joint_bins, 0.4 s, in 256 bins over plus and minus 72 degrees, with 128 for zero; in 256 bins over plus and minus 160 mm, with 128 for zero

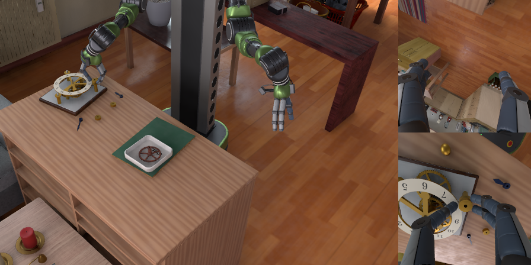R joints -12 1 95 -39 -91 -98, 482 -204 886, -1 0 -100, -30 95 1, 24, tips 0 -21 144, 12 19 146, -12 20 146. L joints 41 35 74 -29 -110 -44, 531 685 1057, 33 34 -88, -94 6 -33, 126, tips 0 75 145, 12 -74 147, -12 -74 147. Torso joints 746. Base. Camera 1761 930 2073, -67 -32 -67, -46 89 4

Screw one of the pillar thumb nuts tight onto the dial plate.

138 118 139 167 171 43 40 128 130 129 128 125 128 128 125 129 128 128 128 128 128 128 255 128 128 128 128 128 128 128 128 128 128 128 128 128
